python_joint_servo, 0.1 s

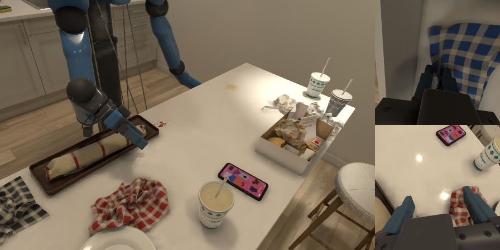R joints 26 25 119 43 -109 -68, 581 -300 1030, 62 42 -66, 78 -46 43, 94. L joints 69 15 39 -5 -40 -65, 220 613 482, 4 25 -97, 1 -97 -25, 22. Torso joints 591. Base. Camera 1043 -650 1560, -49 61 -63, 73 67 9
right.servo_j([0.456, 0.441, 2.077, 0.756, -1.900, -1.185])
right.gripper.move(0.094)
left.servo_j([1.203, 0.264, 0.680, -0.086, -0.694, -1.137])
left.gripper.move(0.022)
torso.move(0.591)
base.move(0.000, 0.000, 0.000)

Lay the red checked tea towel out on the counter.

right.servo_j([0.457, 0.441, 2.077, 0.757, -1.900, -1.185])
left.servo_j([1.206, 0.206, 0.845, -0.081, -0.808, -1.151])
